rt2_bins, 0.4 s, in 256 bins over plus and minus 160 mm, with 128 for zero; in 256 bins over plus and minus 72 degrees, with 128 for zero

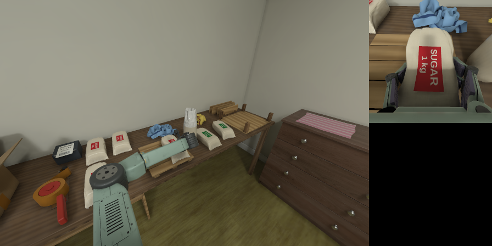R 892 -213 54, 75 15 -64, 20 -98 0, 88. Base. Camera 241 -34 596, 81 -32 -48, -37 -93 0

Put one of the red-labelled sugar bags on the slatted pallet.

0 128 128 128 128 128 128 37 128 128 128
